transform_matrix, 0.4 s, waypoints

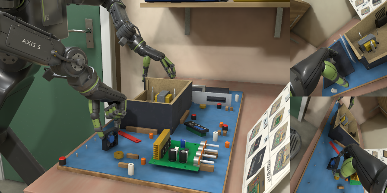R 333 -255 66, 16 -8 -98, 47 88 0, 28, tips 15 15 124, 15 74 125, 6 43 64, -10 41 58, -21 41 52. L 420 237 90, 17 -4 -98, -97 17 -18, 96, tips 15 12 123, 21 -106 124, 4 -106 125, -13 -107 122, -28 -104 102. Base. Camera 517 -1015 390, -11 95 -29, 99 12 -1
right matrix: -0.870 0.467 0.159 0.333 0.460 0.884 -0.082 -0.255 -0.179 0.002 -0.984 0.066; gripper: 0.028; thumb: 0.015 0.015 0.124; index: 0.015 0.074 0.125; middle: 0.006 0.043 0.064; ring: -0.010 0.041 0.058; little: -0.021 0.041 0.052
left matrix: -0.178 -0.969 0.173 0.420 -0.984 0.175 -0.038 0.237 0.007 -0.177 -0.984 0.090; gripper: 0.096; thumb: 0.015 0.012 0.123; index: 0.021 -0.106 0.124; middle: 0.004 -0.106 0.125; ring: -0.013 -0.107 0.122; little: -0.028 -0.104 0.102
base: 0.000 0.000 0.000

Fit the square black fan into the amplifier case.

right matrix: -0.871 0.464 0.160 0.339 0.457 0.886 -0.081 -0.247 -0.179 0.003 -0.984 0.132; gripper: 0.013; thumb: 0.016 0.033 0.121; index: 0.017 0.056 0.121; middle: 0.006 0.044 0.062; ring: -0.011 0.042 0.057
left matrix: -0.178 -0.969 0.173 0.420 -0.984 0.174 -0.039 0.237 0.008 -0.177 -0.984 0.090
